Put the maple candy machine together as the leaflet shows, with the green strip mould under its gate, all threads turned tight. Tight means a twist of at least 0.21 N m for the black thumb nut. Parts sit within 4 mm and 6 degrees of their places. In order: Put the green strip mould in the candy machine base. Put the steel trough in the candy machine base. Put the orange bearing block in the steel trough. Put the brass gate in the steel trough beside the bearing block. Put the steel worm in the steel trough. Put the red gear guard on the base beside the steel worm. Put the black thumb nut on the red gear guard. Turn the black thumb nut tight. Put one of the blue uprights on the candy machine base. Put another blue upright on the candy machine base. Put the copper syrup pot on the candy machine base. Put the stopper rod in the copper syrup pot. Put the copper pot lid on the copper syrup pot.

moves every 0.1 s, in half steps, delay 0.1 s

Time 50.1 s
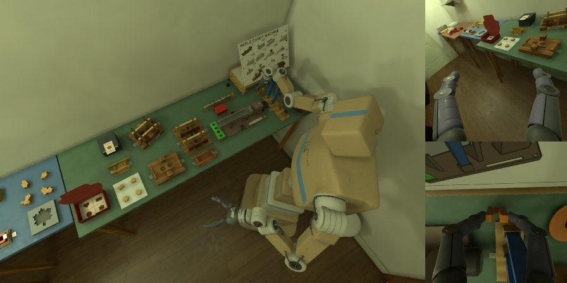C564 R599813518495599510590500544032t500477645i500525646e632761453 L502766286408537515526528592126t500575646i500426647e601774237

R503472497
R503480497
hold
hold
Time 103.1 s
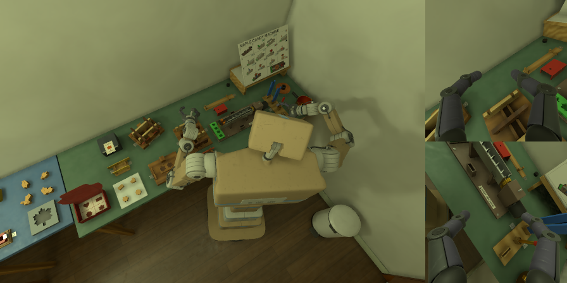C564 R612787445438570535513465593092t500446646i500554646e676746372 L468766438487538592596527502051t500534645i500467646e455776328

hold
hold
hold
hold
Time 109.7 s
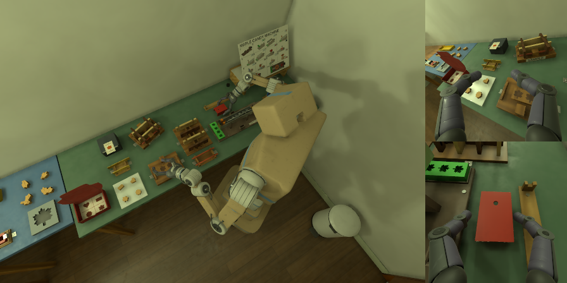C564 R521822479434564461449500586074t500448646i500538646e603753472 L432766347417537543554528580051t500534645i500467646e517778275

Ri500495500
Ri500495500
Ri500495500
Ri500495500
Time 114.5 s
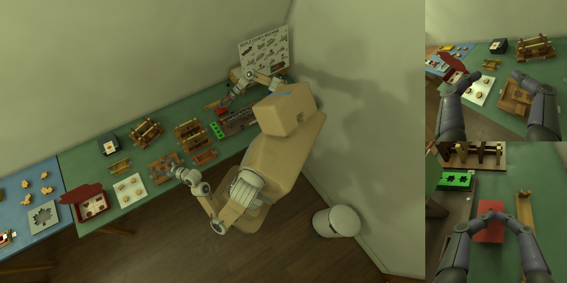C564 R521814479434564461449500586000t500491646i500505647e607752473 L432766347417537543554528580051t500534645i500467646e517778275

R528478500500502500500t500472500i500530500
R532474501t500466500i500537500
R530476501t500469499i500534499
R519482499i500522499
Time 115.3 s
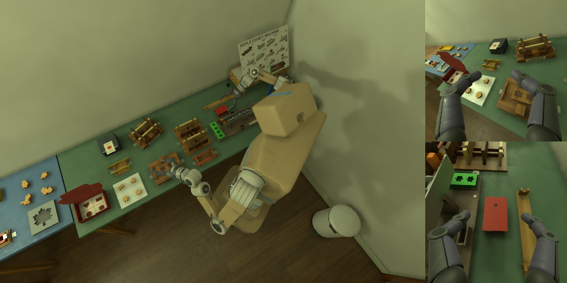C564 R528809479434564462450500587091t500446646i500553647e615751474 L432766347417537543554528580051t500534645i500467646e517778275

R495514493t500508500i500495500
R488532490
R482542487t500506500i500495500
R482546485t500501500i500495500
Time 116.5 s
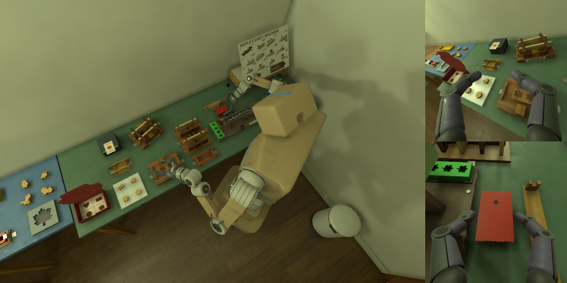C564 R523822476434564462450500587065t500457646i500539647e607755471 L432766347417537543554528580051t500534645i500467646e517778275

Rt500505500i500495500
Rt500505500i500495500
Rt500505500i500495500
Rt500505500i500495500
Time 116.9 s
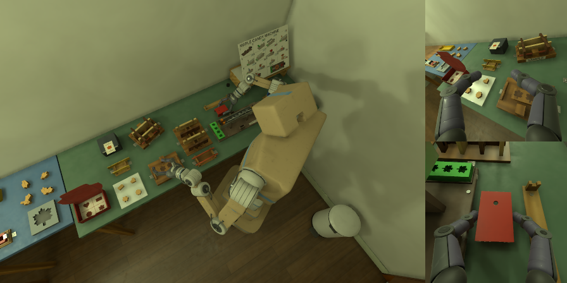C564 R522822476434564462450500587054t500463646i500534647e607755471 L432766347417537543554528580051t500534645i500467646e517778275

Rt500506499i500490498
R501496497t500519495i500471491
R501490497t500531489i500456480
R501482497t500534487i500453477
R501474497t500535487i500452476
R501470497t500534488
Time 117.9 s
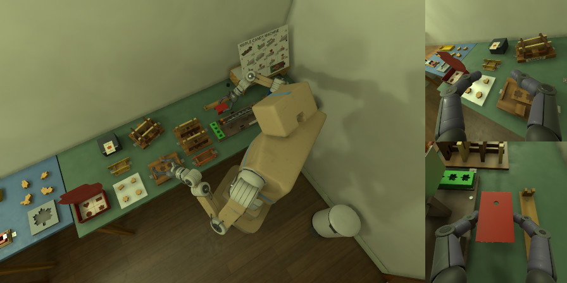C564 R522815477434565462450500587049t500466645i500532646e610754472 L432766347417537543554528580051t500534645i500467646e517778275

hold
hold
R510480503501510502500
R518462513500520504500
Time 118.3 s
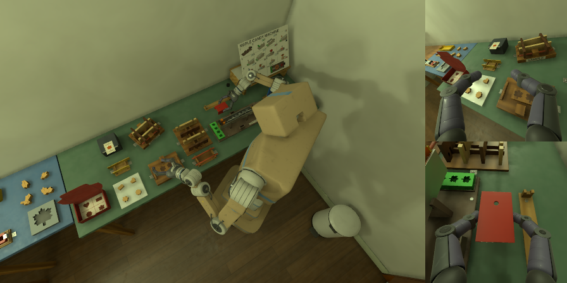C564 R522814477434564462450500587049t500466645i500532646e610754472 L432766347417537543554528580051t500534645i500467646e517778275

R533442524500532506500
R540424534501544508500
R547412540504554509500
R550410541504560511500
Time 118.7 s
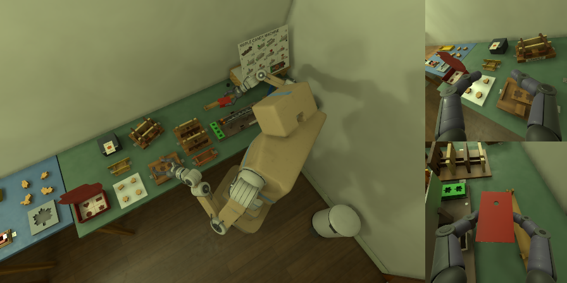C564 R529801483423562482475498597049t500466645i500532646e627755470 L432766347417537543554528580051t500534645i500467646e517778275

R550414541505562513500
R547424540505560513500
R542440538507556512500e552504463
R539454535506552511500e535512463
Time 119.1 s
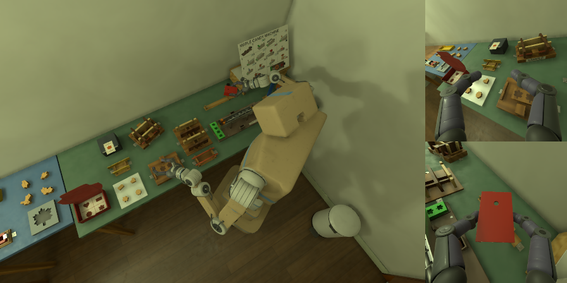C564 R539785493419555518518494598049t500466645i500532646e646753463 L432766347417537543554528580051t500534645i500467646e517778275

R531468525503540507500
R521480516502526506500
R510488509501514504500
hold
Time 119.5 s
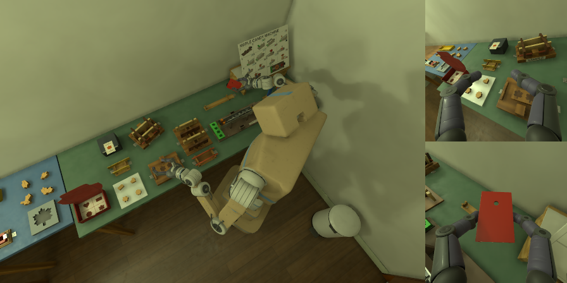C564 R545779499423551540542493590049t500466645i500532646e651755457 L432766347417537543554528580051t500534645i500467646e517778275

hold
hold
hold
B501504498
B503512493
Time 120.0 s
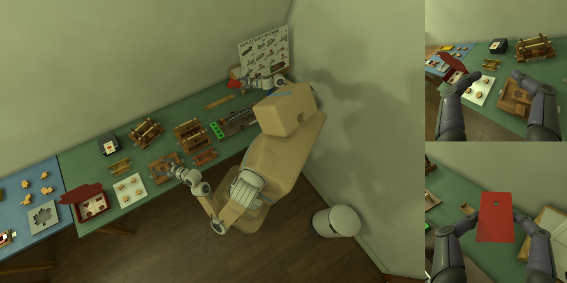C564 R545779499424550540543494590049t500466645i500532646e651756456 L432766347417537543554528580051t500534645i500467646e517778275

B505522487
R497496493502500499500 B506531482
B508539477
B510546473
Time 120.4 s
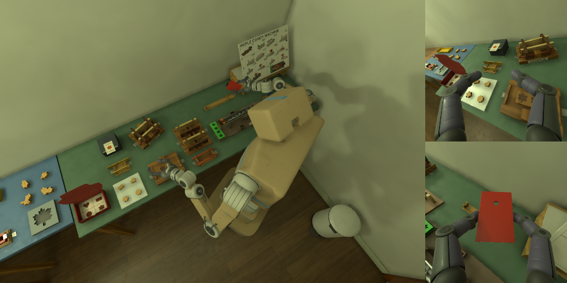C564 R543779493425550544547493588049t500466645i500532646e649756448 L425766346419537546557528577051t500534645i500467646e508778271

B512553468
B514560464
B515564462
B516566461
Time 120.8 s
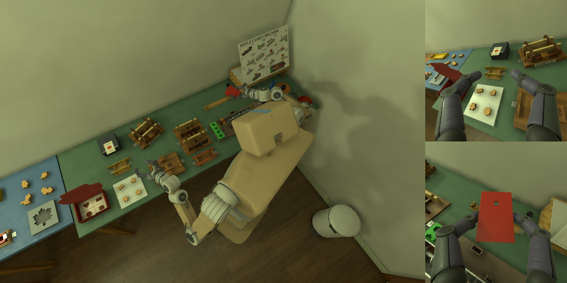C564 R541779482429550550554493584049t500466645i500532646e641756426 L410766345423537553563528572051t500534645i500467646e485778263

B517570458
B517570458
B517571458
B516570459
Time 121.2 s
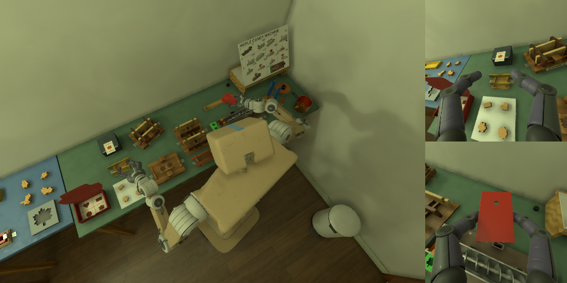C564 R533779464437550559565493576049t500466645i500532646e628756399 L386766346431537562572528563051t500534645i500467646e453778256

B515567460
R501496497 B515562462
B514558465
B512553469
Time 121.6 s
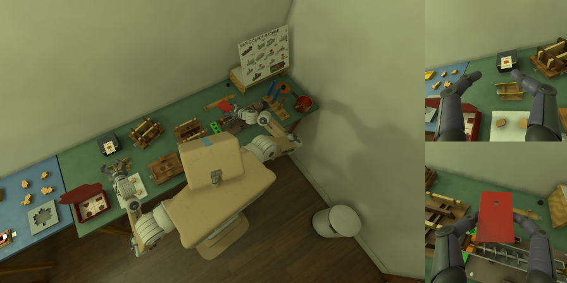C564 R525779449444550566573493568049t500466645i500532646e611756373 L365766349439537570579528555051t500534645i500467646e422778252

B510546473
B508537478
R504498499 B506528483
B505520488
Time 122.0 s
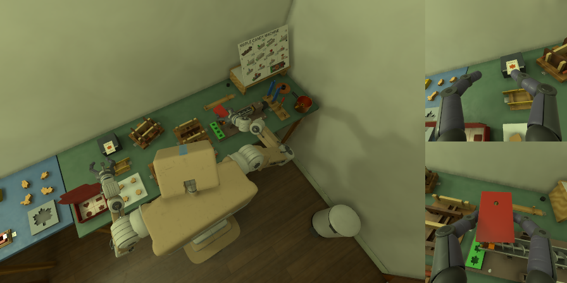C564 R519779440449550570578493562049t500466645i500532646e598756357 L352766352444537574583528549051t500534645i500467646e399778251

B503511493
hold
hold
hold
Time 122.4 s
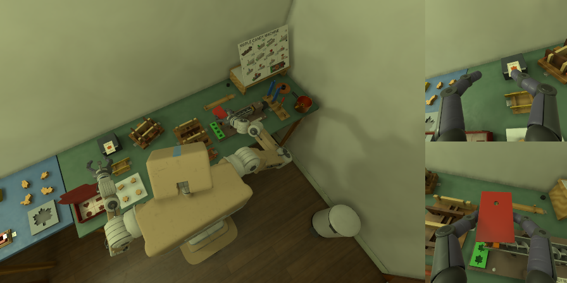C564 R518779439450550571579493561049t500466645i500532646e594756352 L349766353445537575584528547051t500534645i500467646e393778251

hold
hold
R509498501502510499500
R524500506503522501500
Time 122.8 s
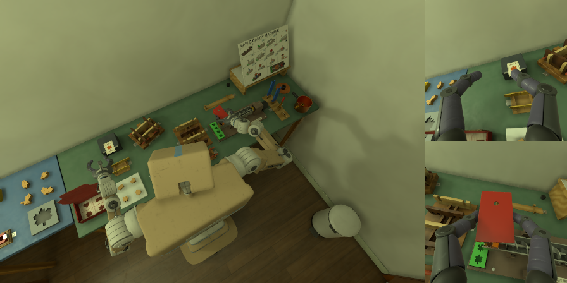C564 R518779439450550571579493561049t500466645i500532646e594756353 L350766354445537575584528547051t500534645i500467646e393778251

R541500512503536503500
R555500520505548502500
R567502526503560503500
R571500531502564506500
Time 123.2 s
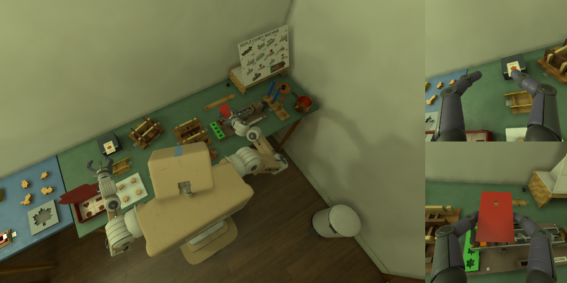C564 R526780442467548581591493541049t500466645i500532646e590763347 L350766353445537575584528547051t500534645i500467646e393778251

R570500532500560506500
R567502530498554505500
R568500532497552503500e453512558
R579500539494554507500e470484601
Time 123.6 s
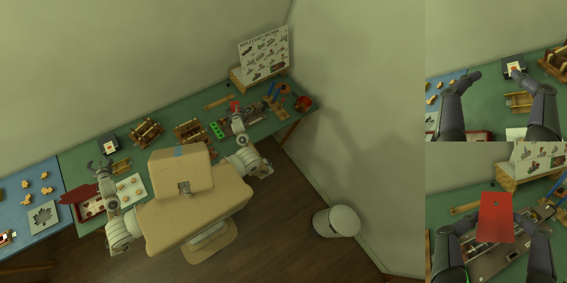C564 R543780450505548588600498496049t500466645i500532646e575774344 L350766353445537575584528547051t500534645i500467646e393778251

R587500544492558507500e478462624
R583498546492554507500
R581494546493552505500
R581494546491552505500e476446595
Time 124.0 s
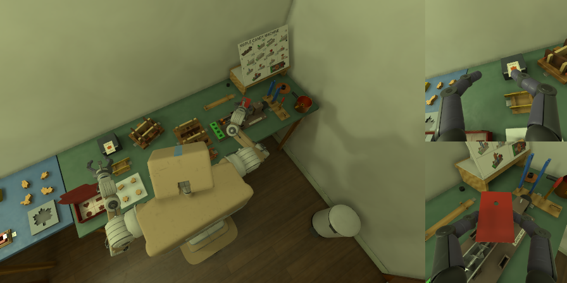C564 R560781459533554578591502459049t500466645i500532646e569770364 L350766354445537575584528547051t500534645i500467646e393778251

R587494551489556506500e477440588
R590502552488558509500e467444577
R581512546488560509500e442454569
R557524532492552507500
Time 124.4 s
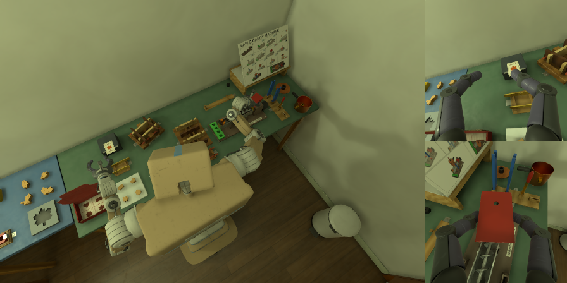C564 R578782469557561554568502427049t500466645i500532646e564759381 L350766354445537575584528547051t500534645i500467646e393778251

R532532518495538504500
R510538505496518501500
R501536497
R499524496500500500500
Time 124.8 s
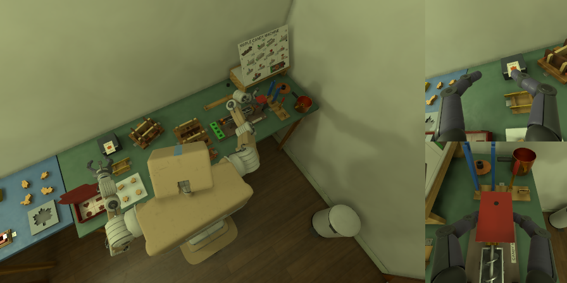C564 R585790472566565537549500413049t500466645i500532646e551753390 L350766354445537575584528547051t500534645i500467646e393778251

R499512498
hold
hold
hold
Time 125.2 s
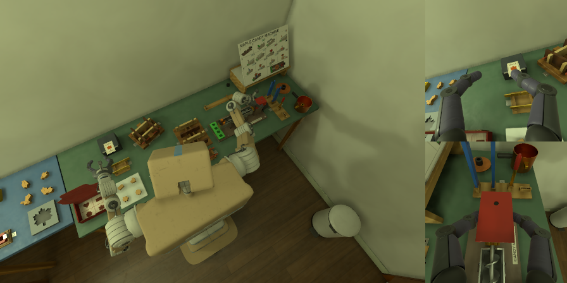C564 R585793472567565537549500413049t500466645i500532646e549754389 L350766353445537575584528547051t500534645i500467646e393778251

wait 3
R500494496
hold
hold
R494496496
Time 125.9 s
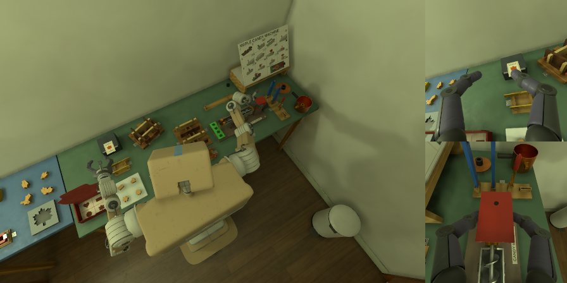C564 R585793472566565537549500413049t500466645i500532646e550755389 L350766354445537575584528547051t500534645i500467646e393778251

R490496495502498499500
R488496496
R490496497
R494502496
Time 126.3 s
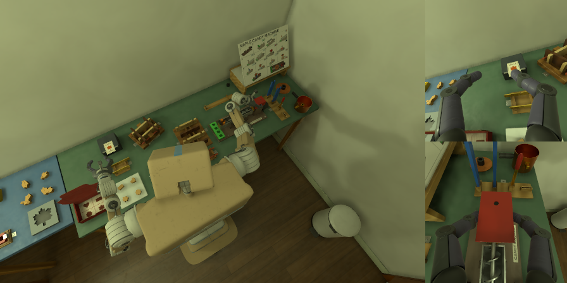C564 R583793472566564538550500413049t500466645i500532646e549755389 L350766354445537575584528547051t500534645i500467646e393778251

R497508497
R499508496
R499506496
R500504496
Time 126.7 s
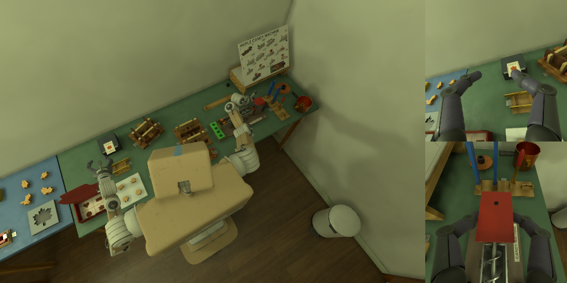C564 R582795472566564538550500413049t500466645i500532646e548755389 L350766354445537575584528547051t500534645i500467646e393778251

R501504497
R501504497
R500504496
R500502496
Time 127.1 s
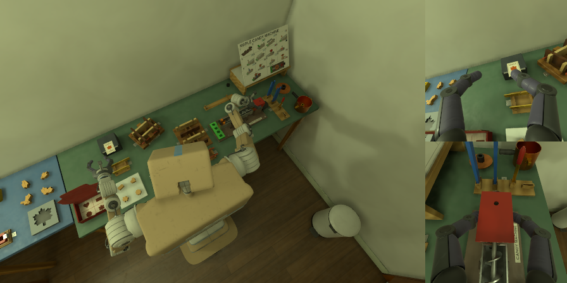C564 R583797472566564538550500413049t500466645i500532646e548756388 L350766354445537575584528547051t500534645i500467646e393778251

hold
hold
hold
R499506496
R499518496
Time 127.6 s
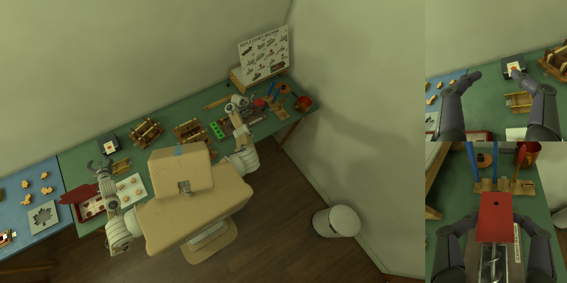C564 R583797472566564538550500413049t500466645i500532646e548756388 L350766354445537575584528547051t500534645i500467646e393778251

R499526496
R499524496
R500520496
R501514497
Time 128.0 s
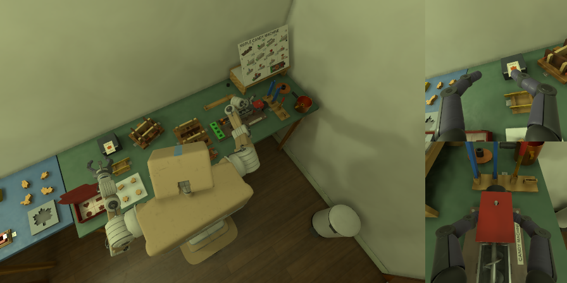C564 R582803472566564538550500413049t500466645i500532646e546757388 L350766354445537575584528547051t500534645i500467646e393778251

hold
R499498496
hold
hold
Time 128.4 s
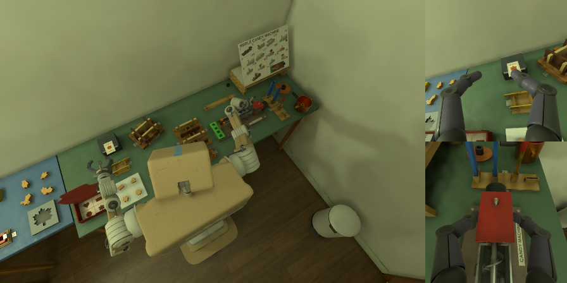C564 R583805472566564538550500413049t500466645i500532646e545757387 L350766353445537575584528547051t500534645i500467646e393778251

Rt500526492i500461485
Rt500509498i500486497
Rt500499500i500501500
Rt500497500i500503500
Rt500495500i500504500
Rt500492500i500509500
hold
